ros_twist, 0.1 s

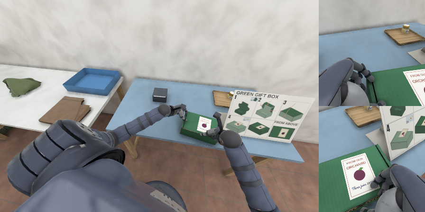R 519 -6 99, 3 56 -83, 85 -44 -27, 28, tips 15 17 124, 15 76 125, 7 44 75, -10 41 66, -21 39 60. L 572 146 90, 22 -57 -79, -94 -33 -2, 29, tips 20 -16 124, 17 -76 125, 7 -43 72, -10 -41 64, -22 -39 58. Base. Head 35 48. Camera 112 44 675, 55 38 -74, 57 -82 0

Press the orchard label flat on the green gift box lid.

right_twist: {linear: {x: -0.015, y: 0.002, z: 0.043}, angular: {x: 0.00, y: 0.00, z: 0.00}}
right_gripper: {position: 0.029}
right_thumb: {thumb_x: 0.000, thumb_y: 0.000, thumb_z: 0.000}
right_index: {index_x: 0.000, index_y: 0.000, index_z: 0.000}
right_middle: {middle_x: 0.000, middle_y: 0.000, middle_z: 0.000}
right_ring: {ring_x: 0.000, ring_y: 0.000, ring_z: 0.000}
right_little: {little_x: 0.000, little_y: 0.000, little_z: 0.000}
left_twist: {linear: {x: 0.000, y: 0.000, z: 0.000}, angular: {x: 0.00, y: 0.00, z: 0.00}}
left_gripper: {position: 0.035}
left_thumb: {thumb_x: 0.000, thumb_y: 0.000, thumb_z: 0.000}
left_index: {index_x: 0.000, index_y: 0.000, index_z: 0.000}
left_middle: {middle_x: 0.000, middle_y: 0.000, middle_z: 0.000}
left_ring: {ring_x: 0.000, ring_y: 0.000, ring_z: 0.000}
left_little: {little_x: 0.000, little_y: 0.000, little_z: 0.000}
cmd_vel: {linear: {x: 0.000, y: 0.000}, angular: {z: 0.00}}
head: {pan: 0.00, tilt: 0.00}
